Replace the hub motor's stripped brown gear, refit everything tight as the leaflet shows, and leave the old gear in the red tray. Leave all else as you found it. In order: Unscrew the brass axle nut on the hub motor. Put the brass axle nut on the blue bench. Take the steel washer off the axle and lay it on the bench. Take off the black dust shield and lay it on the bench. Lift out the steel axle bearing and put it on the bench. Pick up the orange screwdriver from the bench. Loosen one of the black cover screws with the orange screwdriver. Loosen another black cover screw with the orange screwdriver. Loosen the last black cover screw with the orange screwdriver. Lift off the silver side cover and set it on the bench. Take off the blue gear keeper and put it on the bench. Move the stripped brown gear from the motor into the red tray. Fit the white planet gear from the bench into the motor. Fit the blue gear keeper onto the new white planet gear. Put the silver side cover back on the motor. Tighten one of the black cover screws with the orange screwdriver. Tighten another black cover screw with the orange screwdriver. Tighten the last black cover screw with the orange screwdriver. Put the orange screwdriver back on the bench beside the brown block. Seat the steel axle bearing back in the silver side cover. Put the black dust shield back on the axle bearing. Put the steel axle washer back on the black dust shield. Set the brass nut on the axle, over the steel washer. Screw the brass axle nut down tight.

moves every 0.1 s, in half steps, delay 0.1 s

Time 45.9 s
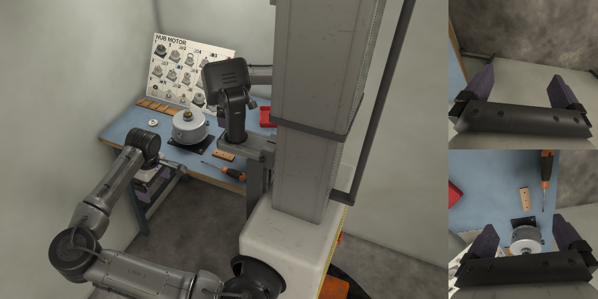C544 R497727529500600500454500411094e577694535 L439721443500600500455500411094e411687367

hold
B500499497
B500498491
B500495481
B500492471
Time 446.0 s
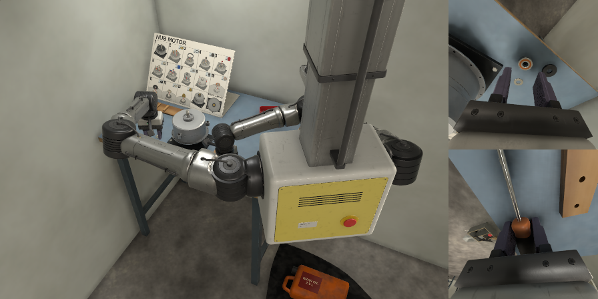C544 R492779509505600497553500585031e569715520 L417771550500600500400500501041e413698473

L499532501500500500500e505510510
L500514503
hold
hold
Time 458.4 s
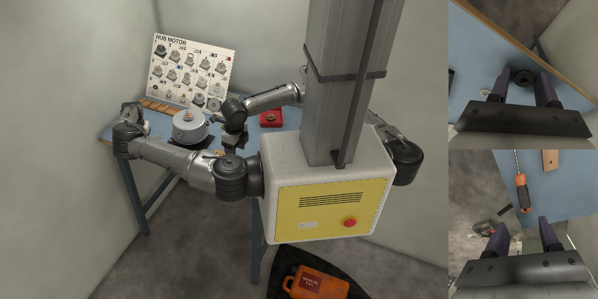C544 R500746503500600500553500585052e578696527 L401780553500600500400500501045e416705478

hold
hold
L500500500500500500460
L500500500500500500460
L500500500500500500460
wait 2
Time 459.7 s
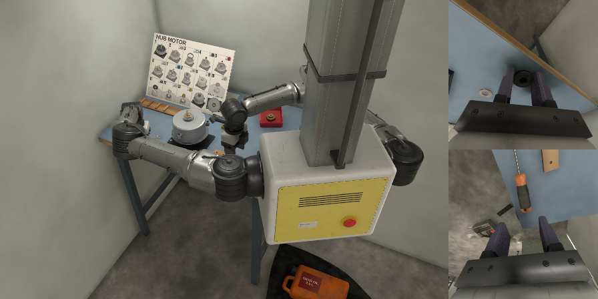C544 R500746503500600500553500585052e579696527 L401779553500600500400500501032e416704478

L499484501
L504466501
L516442501e491466489
L533422503
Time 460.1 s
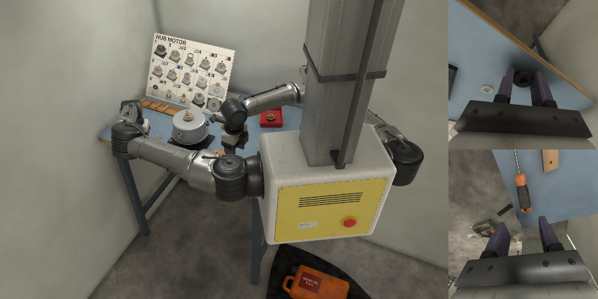C544 R500746503500600500553500585052e579696527 L402774554500600500400500501032e415701477

L553414507
L568414508
L578418509
L584422509
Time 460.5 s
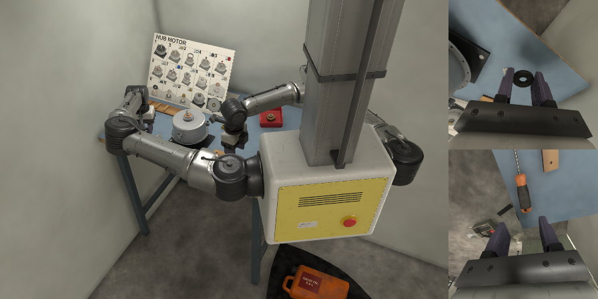C544 R500746504500600500553500585052e579696527 L413756555500600500400500501032e414693474

L587428509e509464514
L591434510
L597438510
L600444509
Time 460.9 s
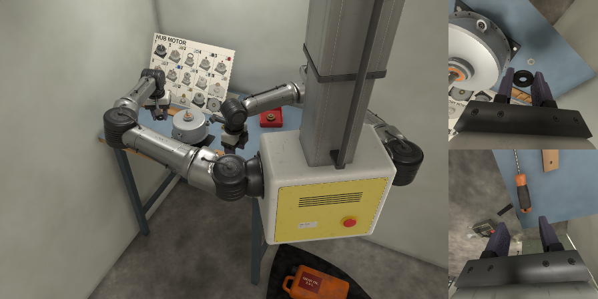C544 R500746504500600500553500585052e578696527 L432742556500600500400500501032e416686477

L600454509
L587474509e524476533
L564500507e518488525
L537514504
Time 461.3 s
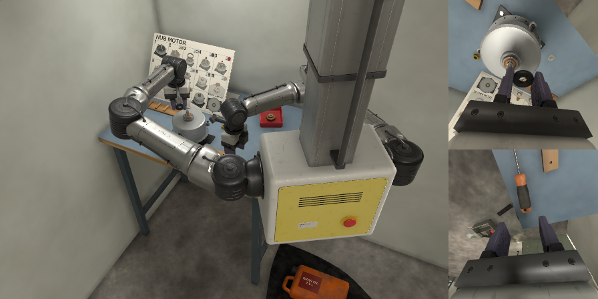C544 R500746504500600500553500585052e578695527 L451734558500600500400500501032e420682483

L516518501
L503508500
hold
hold
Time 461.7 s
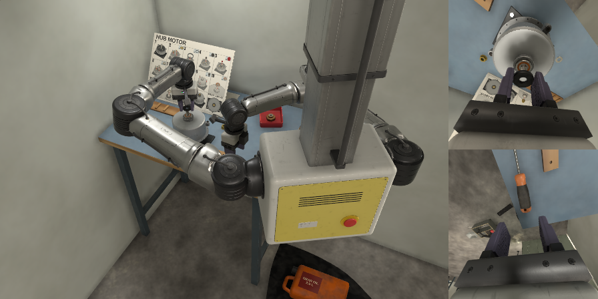C544 R500746503500600500553500585052e578695527 L454736558500600500400500501032e421683484

hold
hold
L497502500
hold
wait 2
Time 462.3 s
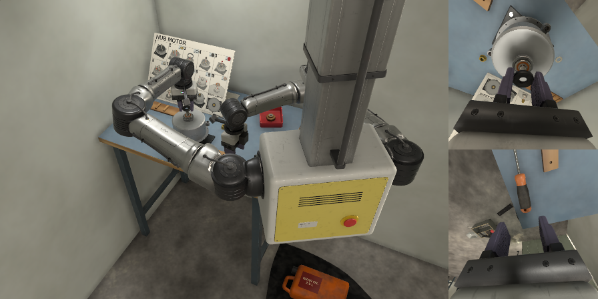C544 R500746503500600500553500585052e578695527 L454737558500600500400500501032e421683484

L500508500
L500516500
L501516499
L500510500
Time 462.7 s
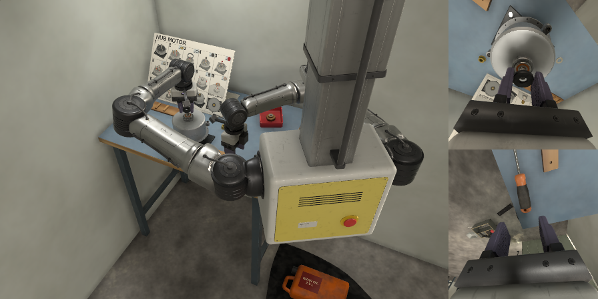C544 R500746503500600500553500585052e578695527 L454739558500600500400500501032e421684484

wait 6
L501498501
hold
hold
hold
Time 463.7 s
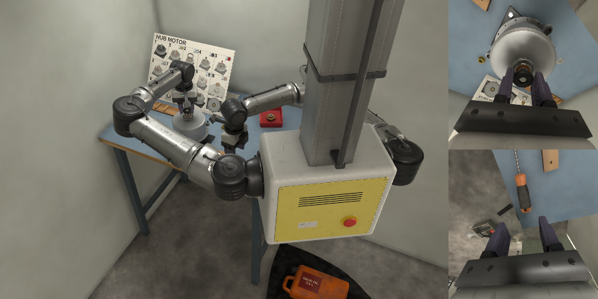C544 R500746503500600500553500585052e578695527 L454739558500600500400500501032e421685484

L499514501
L499528501
L499528501
L500518500
hold
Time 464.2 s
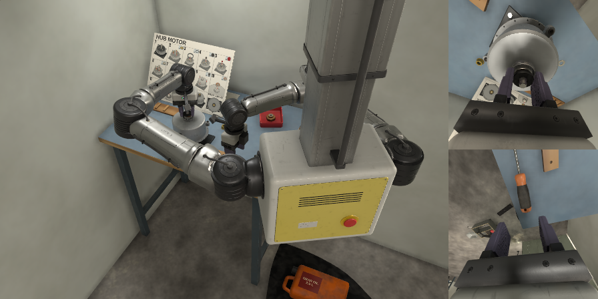C544 R500746503500600500553500585052e578695527 L454744558500600500400500501032e421686485

hold
hold
L500502500
L500498500
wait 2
L500500500
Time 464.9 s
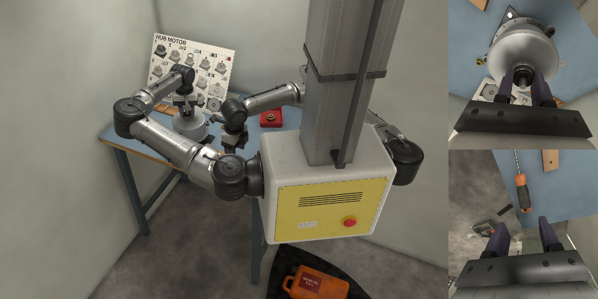C544 R500746503500600500553500585052e578696527 L454743558500600500400500501032e421686484

L500504500
L500506500
L500506500
hold
hold
L500504500
L500502500500500500511
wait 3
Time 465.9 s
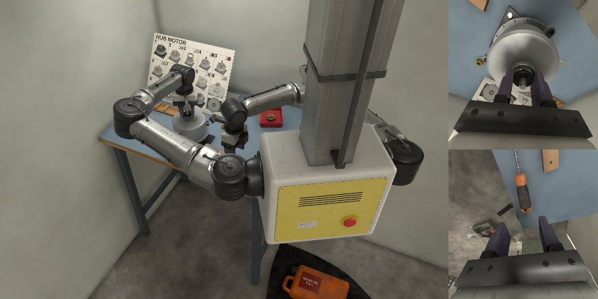C544 R500746503500600500553500585052e578696527 L454744558500600500400500501033e421687484

hold
hold
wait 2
L500492500
L500484500
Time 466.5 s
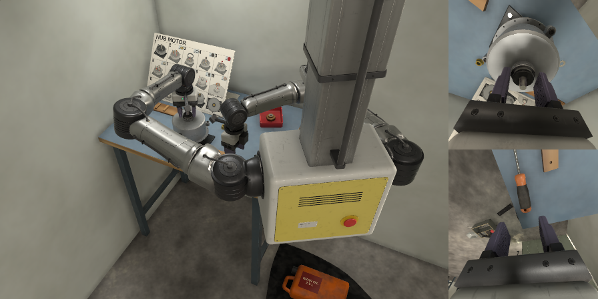C544 R500746503500600500553500585052e578695527 L454743558500600500400500501043e421687484

L499470501
L496462502500500500491
L479458505e500478494
L457466509
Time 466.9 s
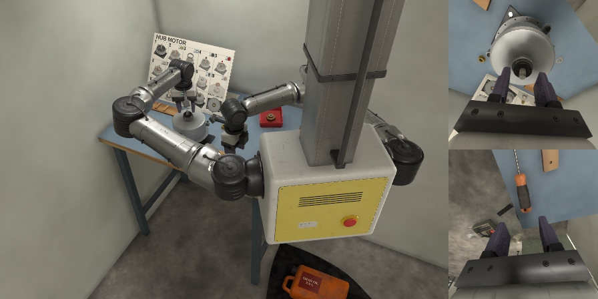C544 R500746504500600500553500585052e578695527 L452736559500600500400500501043e420684484

L429492516
L408526521
L405552522
L412568520
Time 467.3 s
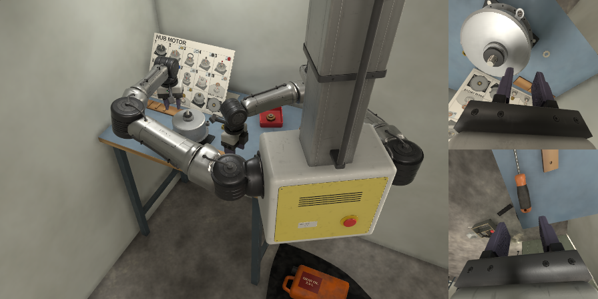C544 R500746503500600500553500585052e578695527 L433741563501600500400501501034e420686483

L424582518
L433594515e509536517
L448602512
L462606509
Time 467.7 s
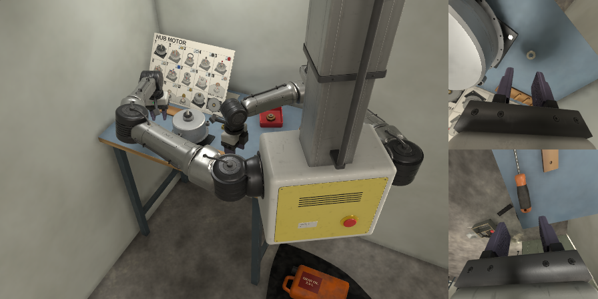C544 R500746503500600500553500585052e579696527 L421758566501600500400501501034e421695486

L479596505
L490578502
L496550502
L499526501
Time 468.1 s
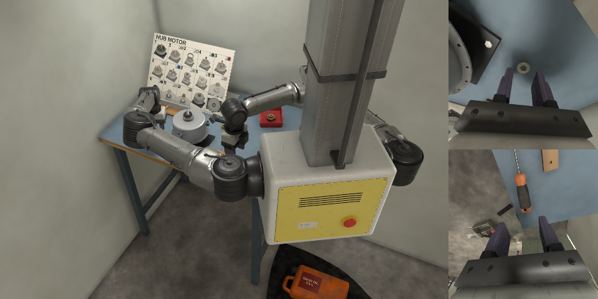C544 R500746503500600500553500585052e578696527 L418774567500600500400500501034e424703489

hold
hold
hold
L500514500
L501526499
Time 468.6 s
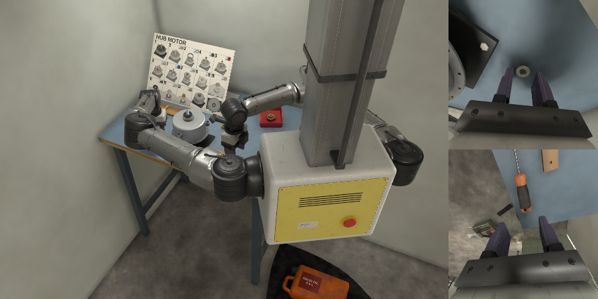C544 R500746503500600500553500585052e578696527 L418775567500600500400500501034e424704490

L501526499
L500516500
hold
hold
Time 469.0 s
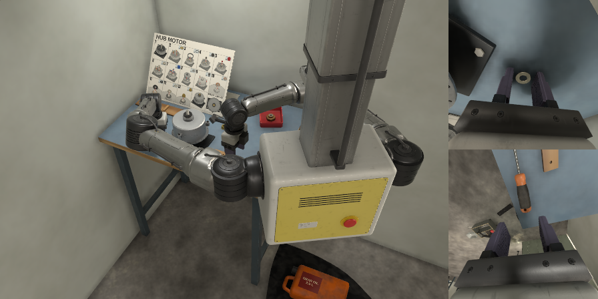C544 R500746503500600500553500585052e579696527 L418780567500600500400500501034e425706490

L500500500
hold
hold
hold
L500500500500500500466
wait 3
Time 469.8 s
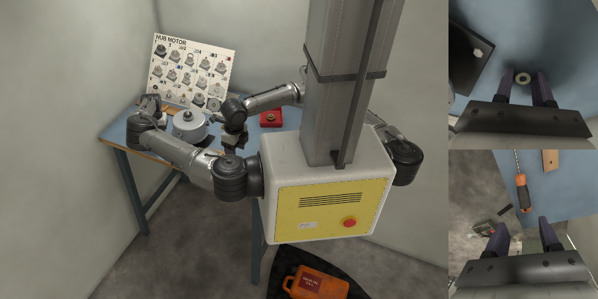C544 R500746503500600500553500585052e579696527 L418780567500600500400500501026e425706490

hold
hold
L500498500
L500494500
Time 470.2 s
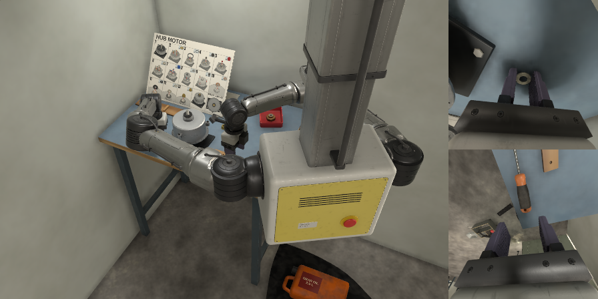C544 R500746503500600500553500585052e579696527 L418780567500600500400500501025e425706490

L500490500
L500484500
L501466499e494474495
L504440498
